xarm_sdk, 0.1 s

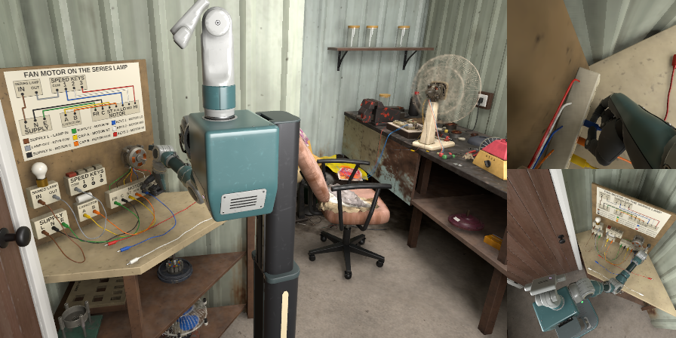R 217 -736 859, 77 3 -64, -57 -41 -71, 0, tips 16 37 105, 18 58 109, 7 45 63, -10 43 56, -22 42 51. Base. Camera 248 788 1520, -31 -88 -35, -94 33 0
arm.set_servo_cartesian([216.6, -735.6, 859.0, -132.0, -17.5, -72.6])
arm.set_gripper_position(0)
arm.move_thumb(15.6, 37.1, 105.1)
arm.move_index(18.3, 57.6, 108.6)
arm.move_middle(6.7, 45.2, 62.5)
arm.move_ring(-10.1, 43.2, 56.3)
arm.move_little(-21.7, 41.5, 51.0)
base.move(0.0, 0.0, 0.0)

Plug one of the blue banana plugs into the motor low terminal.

arm.set_servo_cartesian([219.6, -738.2, 862.5, -131.8, -18.2, -72.4])
arm.set_gripper_position(2)
arm.move_thumb(18.6, 49.1, 99.1)
arm.move_index(21.3, 42.6, 99.6)
arm.move_middle(6.7, 44.4, 63.1)
arm.move_ring(-10.2, 43.4, 56.1)
arm.move_little(-21.2, 40.8, 51.4)
base.move(0.1, -0.1, 0.0)
